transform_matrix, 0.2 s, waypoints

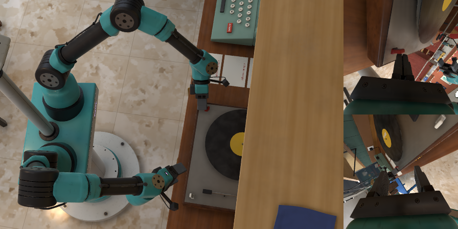R 550 -227 1044, 61 51 -61, -46 -39 -80, 60. L 636 86 929, 3 -75 -66, 2 -66 75, 1. Camera 651 -642 2723, -7 36 -93, 100 4 -6
right matrix: 0.639 -0.464 0.614 0.550 -0.769 -0.389 0.507 -0.227 0.003 -0.796 -0.605 1.044; gripper: 0.060
left matrix: 0.999 0.023 0.030 0.636 0.038 -0.663 -0.748 0.086 0.002 0.748 -0.663 0.929; gripper: 0.001

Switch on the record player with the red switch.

right matrix: 0.639 -0.464 0.613 0.550 -0.769 -0.389 0.507 -0.227 0.003 -0.796 -0.605 1.044
left matrix: 0.999 0.023 0.030 0.624 0.038 -0.663 -0.748 0.088 0.003 0.748 -0.663 0.949; gripper: 0.015
